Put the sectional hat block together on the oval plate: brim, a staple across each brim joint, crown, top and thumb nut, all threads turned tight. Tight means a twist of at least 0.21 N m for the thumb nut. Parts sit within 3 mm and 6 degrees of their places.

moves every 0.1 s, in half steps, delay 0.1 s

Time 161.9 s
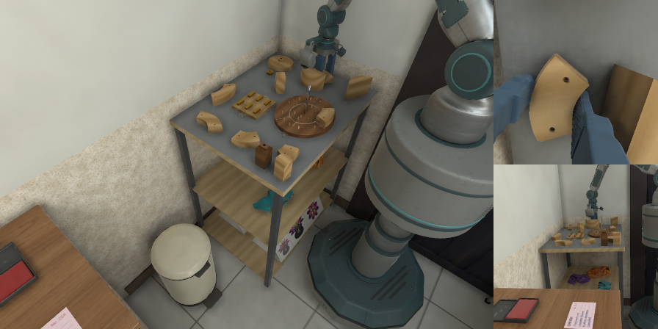C548 R576670529500600501420500440052e600529479

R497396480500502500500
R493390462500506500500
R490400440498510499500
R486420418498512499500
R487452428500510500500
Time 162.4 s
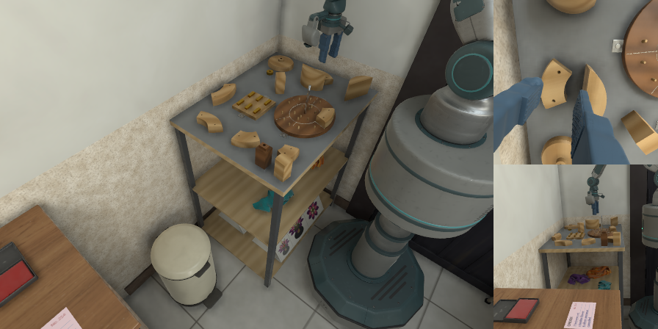C548 R575645519500600501417501444041e605512464

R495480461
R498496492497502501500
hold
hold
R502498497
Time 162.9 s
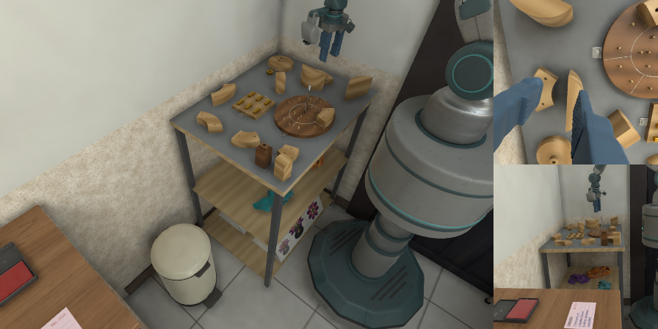C548 R573641513500600501415500447041e605506457

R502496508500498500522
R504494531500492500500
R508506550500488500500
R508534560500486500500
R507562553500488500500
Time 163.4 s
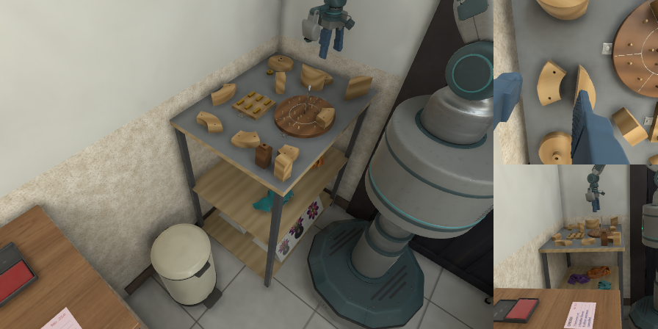C548 R574642520500600500419500442063e605508460

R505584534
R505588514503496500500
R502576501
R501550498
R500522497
